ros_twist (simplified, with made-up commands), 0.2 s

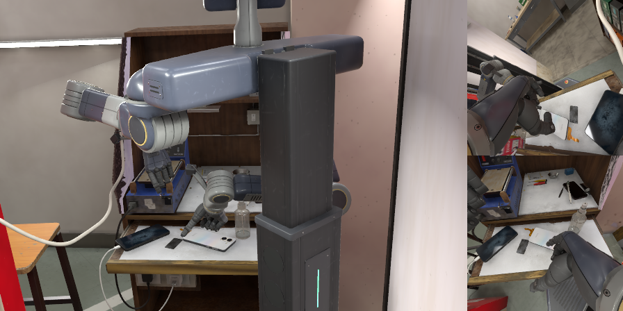R 269 27 855, 45 42 -79, 41 -88 -24, 64, tips 15 -7 124, 15 100 125, 6 44 74, -10 40 67, -21 39 60. L 407 51 938, -11 -14 -98, 89 -46 -3, 23, tips 16 -20 106, 17 -73 108, 6 -44 75, -10 -40 66, -21 -39 59. Camera -769 680 1524, 74 -58 -35, -63 -78 -5

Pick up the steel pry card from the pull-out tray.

right_twist: {linear: {x: 0.000, y: 0.000, z: 0.000}, angular: {x: 0.00, y: 0.00, z: 0.00}}
right_gripper: {position: 0.064}
right_thumb: {thumb_x: 0.000, thumb_y: 0.000, thumb_z: 0.000}
right_index: {index_x: 0.000, index_y: 0.000, index_z: 0.000}
right_middle: {middle_x: 0.000, middle_y: 0.000, middle_z: 0.000}
right_ring: {ring_x: 0.000, ring_y: 0.000, ring_z: 0.000}
right_little: {little_x: 0.000, little_y: 0.000, little_z: 0.000}
left_twist: {linear: {x: -0.022, y: -0.018, z: -0.069}, angular: {x: 0.15, y: 0.06, z: 0.70}}
left_gripper: {position: 0.023}
left_thumb: {thumb_x: 0.000, thumb_y: 0.000, thumb_z: 0.000}
left_index: {index_x: 0.000, index_y: 0.000, index_z: 0.000}
left_middle: {middle_x: 0.000, middle_y: 0.000, middle_z: 0.000}
left_ring: {ring_x: 0.000, ring_y: 0.000, ring_z: 0.000}
left_little: {little_x: 0.000, little_y: 0.000, little_z: 0.000}
